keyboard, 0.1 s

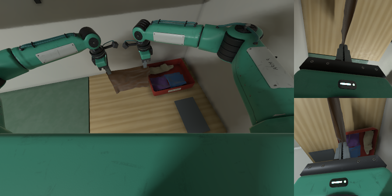R -12 510 522, 4 100 0, -24 1 97, 3. L -221 510 469, 10 99 1, 25 -1 -97, 2. Base. Head 0 60. Camera 816, 0 87 50, 100 0 0

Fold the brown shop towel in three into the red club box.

R> d7 r1 w2 x1 L> d7 r1 w2 x1
